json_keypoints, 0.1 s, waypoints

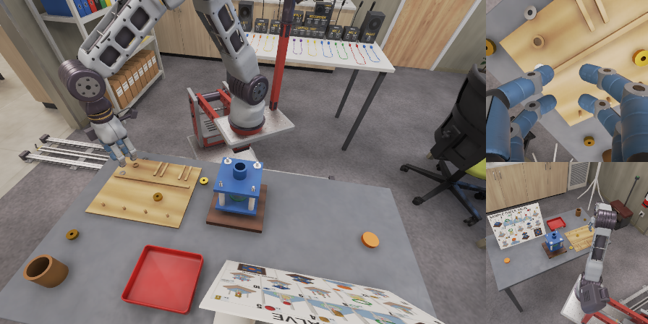R 477 -516 916, 0 1 -100, 91 42 0, 25, tips 18 -21 147, 18 21 147, -18 20 146, -18 -20 146. Base. Camera 1062 -397 1422, -60 31 -73, 43 90 4
{"arm": {"points": [477.3, -516.4, 1036.2, 456.4, -525.1, 916.2, 497.4, -506.2, 916.1], "thumb": [18.3, -20.5, 146.7], "index": [18.4, 20.7, 146.6], "middle": [-18.4, 20.3, 146.4], "ring": [-18.4, -20.3, 146.4]}, "base": [0.0, 0.0, 0.000]}

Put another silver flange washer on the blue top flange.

{"arm": {"points": [452.6, -558.2, 987.0, 437.3, -574.6, 867.0, 467.1, -540.7, 867.0], "index": [18.4, 20.6, 146.7], "middle": [-18.4, 20.6, 146.4], "ring": [-18.4, -20.6, 146.5]}, "base": [-0.1, 0.0, 0.000]}
